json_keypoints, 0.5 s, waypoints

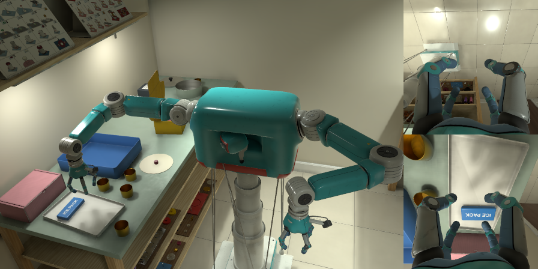R 346 -644 132, 0 1 -100, 74 -68 0, 68, tips 0 -41 123, 41 0 123, 0 40 123, -40 0 123. L 432 268 171, -1 0 -100, 72 69 0, 68, tips 0 41 123, 41 0 123, 0 -40 123, -40 0 123. Base. Camera 1254 320 1084, -79 -33 -52, -34 94 -8
{"right": {"points": [346.2, -645.3, 252.4, 313.7, -614.7, 132.6, 378.6, -674.2, 132.2], "thumb": [0.0, -41.0, 123.3], "index": [40.5, 0.0, 122.9], "middle": [0.0, 40.4, 123.0], "ring": [-40.5, 0.0, 123.0]}, "left": {"points": [432.6, 267.2, 290.9, 463.7, 297.9, 170.8, 400.1, 237.2, 171.0], "thumb": [0.0, 40.9, 122.7], "index": [41.0, 0.0, 122.5], "middle": [0.0, -40.4, 123.0], "ring": [-40.5, 0.0, 122.9]}, "base": [0.0, 0.0, 0.000]}

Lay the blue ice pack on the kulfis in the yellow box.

{"right": {"points": [374.0, -725.9, 240.0, 342.4, -696.2, 119.8, 407.0, -756.4, 120.3], "thumb": [0.0, -41.4, 122.9], "index": [41.0, 0.0, 122.9], "middle": [0.0, 40.8, 123.0], "ring": [-40.4, 0.0, 123.0]}, "left": {"points": [432.7, 267.6, 290.8, 463.7, 298.3, 170.7, 400.0, 237.5, 171.0], "thumb": [0.0, 41.3, 122.6], "index": [41.7, 0.0, 122.3], "middle": [0.0, -40.6, 122.8], "ring": [-40.8, 0.0, 122.9]}}
